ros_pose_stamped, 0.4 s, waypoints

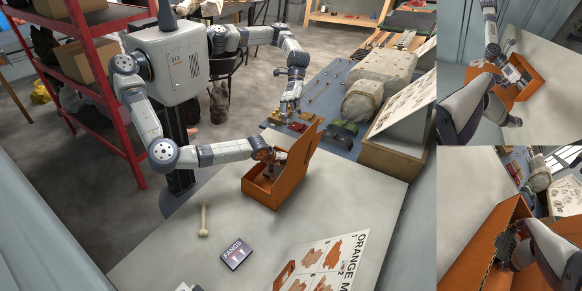R 558 88 800, 34 3 -94, -7 100 0, 78, tips 15 2 124, 23 95 126, 6 95 125, -10 43 56, -22 42 51. L 494 234 983, 42 2 -91, -4 100 0, 81, tips 15 1 125, 24 -94 126, 6 -95 125, -10 -40 66, -21 -39 59. Base. Camera 901 -547 1555, -57 51 -65, 70 72 -5
right_pose: {position: {x: 0.5578, y: 0.0882, z: 0.8004}, orientation: {x: -0.036, y: 0.984, z: 0.007, w: 0.173}}
right_gripper: {position: 0.0783}
right_thumb: {thumb_x: 0.0146, thumb_y: 0.0021, thumb_z: 0.1243}
right_index: {index_x: 0.0234, index_y: 0.0954, index_z: 0.1259}
right_middle: {middle_x: 0.0062, middle_y: 0.0953, middle_z: 0.1252}
right_ring: {ring_x: -0.0104, ring_y: 0.0431, ring_z: 0.0557}
right_little: {little_x: -0.0221, little_y: 0.0419, little_z: 0.0506}
left_pose: {position: {x: 0.4939, y: 0.2340, z: 0.9827}, orientation: {x: -0.021, y: 0.976, z: 0.004, w: 0.216}}
left_gripper: {position: 0.0806}
left_thumb: {thumb_x: 0.0146, thumb_y: 0.0011, thumb_z: 0.1245}
left_index: {index_x: 0.0240, index_y: -0.0943, index_z: 0.1255}
left_middle: {middle_x: 0.0062, middle_y: -0.0948, middle_z: 0.1249}
left_ring: {ring_x: -0.0098, ring_y: -0.0401, ring_z: 0.0661}
left_little: {little_x: -0.0211, little_y: -0.0394, little_z: 0.0594}
base: {forward: 0.0000, left: 0.0000, turn_left: 0.000}

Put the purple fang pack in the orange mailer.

right_pose: {position: {x: 0.5578, y: 0.0877, z: 0.8011}, orientation: {x: -0.036, y: 0.984, z: 0.007, w: 0.173}}
right_gripper: {position: 0.0874}
right_thumb: {thumb_x: 0.0146, thumb_y: -0.0046, thumb_z: 0.1243}
right_index: {index_x: 0.0234, index_y: 0.0977, index_z: 0.1264}
right_middle: {middle_x: 0.0062, middle_y: 0.0984, middle_z: 0.1252}
right_ring: {ring_x: -0.0104, ring_y: 0.0411, ring_z: 0.0597}
right_little: {little_x: -0.0221, little_y: 0.0409, little_z: 0.0536}
left_pose: {position: {x: 0.4940, y: 0.2340, z: 0.9826}, orientation: {x: -0.021, y: 0.976, z: 0.004, w: 0.216}}
left_thumb: {thumb_x: 0.0147, thumb_y: 0.0010, thumb_z: 0.1246}
left_index: {index_x: 0.0239, index_y: -0.0944, index_z: 0.1255}
left_middle: {middle_x: 0.0062, middle_y: -0.0947, middle_z: 0.1246}
left_ring: {ring_x: -0.0099, ring_y: -0.0401, ring_z: 0.0661}
left_little: {little_x: -0.0208, little_y: -0.0394, little_z: 0.0595}
base: {forward: -0.0001, left: 0.0000, turn_left: 0.000}
